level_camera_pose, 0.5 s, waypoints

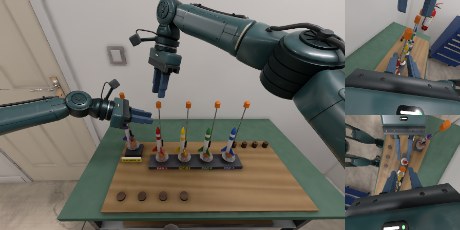R -45 194 410, -21 97 -13, -51 1 86, 33. L -84 290 396, 87 42 26, 28 0 -96, 26. Base. Head 0 35. Camera 575, 0 57 82, 100 0 0
R489549352479597487449501586033 L479572349587542526528500404026 B500500500 E500500

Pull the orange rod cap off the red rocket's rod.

R489559352 L489577352
